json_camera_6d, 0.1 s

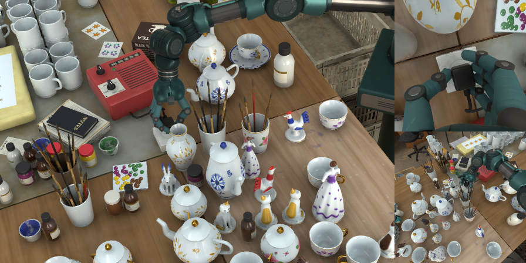R -80 -24 1936, 2 89 46, -99 7 -11, 31, tips 0 -22 142, 35 10 143, 12 25 147, -12 28 147, -35 15 144. Camera 2201, -8 -68 -72
{"arm": {"position": [-0.080, -0.024, 1.936], "rotation": [0.128, 0.454, -0.882, -0.992, 0.075, -0.106], "gripper": 0.031, "thumb": [0.000, -0.022, 0.142], "index": [0.035, 0.010, 0.143], "middle": [0.012, 0.025, 0.147], "ring": [-0.012, 0.028, 0.147], "little": [-0.035, 0.015, 0.144]}}

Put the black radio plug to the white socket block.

{"arm": {"position": [-0.079, -0.021, 1.939], "rotation": [0.130, 0.454, -0.882, -0.991, 0.076, -0.108], "gripper": 0.016, "thumb": [0.000, 0.005, 0.130], "index": [0.035, 0.010, 0.143], "middle": [0.012, 0.004, 0.140], "ring": [-0.012, 0.004, 0.140], "little": [-0.035, 0.009, 0.142]}}
